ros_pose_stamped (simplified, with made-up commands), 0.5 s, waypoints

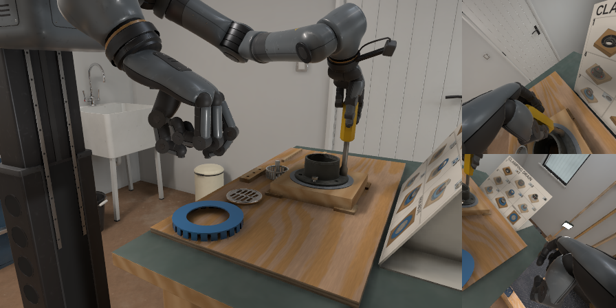R 482 -204 204, 0 0 -100, 99 16 0, 9, tips 17 29 107, 25 64 109, 6 44 75, -13 40 67. L 630 259 194, 2 0 -100, -4 -100 0, 25, tips 17 -26 124, 25 -67 125, 6 -68 125, -13 -40 67. Base. Camera 690 -535 319, -41 87 -27, 91 42 0
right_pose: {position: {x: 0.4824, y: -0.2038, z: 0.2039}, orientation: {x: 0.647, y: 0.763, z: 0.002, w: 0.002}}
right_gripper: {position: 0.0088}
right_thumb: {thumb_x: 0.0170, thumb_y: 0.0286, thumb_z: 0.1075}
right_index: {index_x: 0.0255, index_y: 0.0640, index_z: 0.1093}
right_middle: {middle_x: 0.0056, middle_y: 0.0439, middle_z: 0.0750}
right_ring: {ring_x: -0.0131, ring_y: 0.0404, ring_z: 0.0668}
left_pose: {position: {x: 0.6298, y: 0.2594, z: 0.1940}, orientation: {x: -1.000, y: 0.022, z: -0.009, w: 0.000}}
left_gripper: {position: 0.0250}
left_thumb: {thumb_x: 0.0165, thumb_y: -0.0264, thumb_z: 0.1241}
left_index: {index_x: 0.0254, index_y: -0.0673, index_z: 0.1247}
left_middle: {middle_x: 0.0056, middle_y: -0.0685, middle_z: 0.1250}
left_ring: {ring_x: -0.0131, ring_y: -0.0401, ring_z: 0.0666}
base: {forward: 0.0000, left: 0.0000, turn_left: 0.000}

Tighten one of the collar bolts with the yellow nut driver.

right_pose: {position: {x: 0.4818, y: -0.2031, z: 0.2043}, orientation: {x: 0.647, y: 0.763, z: 0.002, w: 0.002}}
right_gripper: {position: 0.0089}
right_thumb: {thumb_x: 0.0169, thumb_y: 0.0286, thumb_z: 0.1074}
right_index: {index_x: 0.0256, index_y: 0.0641, index_z: 0.1095}
right_middle: {middle_x: 0.0056, middle_y: 0.0439, middle_z: 0.0751}
right_ring: {ring_x: -0.0132, ring_y: 0.0404, ring_z: 0.0669}
left_pose: {position: {x: 0.6283, y: 0.2586, z: 0.1929}, orientation: {x: -0.923, y: 0.386, z: -0.006, w: 0.001}}
left_gripper: {position: 0.0034}
left_thumb: {thumb_x: 0.0196, thumb_y: -0.0572, thumb_z: 0.1125}
left_index: {index_x: 0.0241, index_y: -0.0517, index_z: 0.1198}
left_middle: {middle_x: 0.0056, middle_y: -0.0520, middle_z: 0.1182}
left_ring: {ring_x: -0.0131, ring_y: -0.0401, ring_z: 0.0641}
base: {forward: -0.0001, left: 0.0000, turn_left: 0.000}
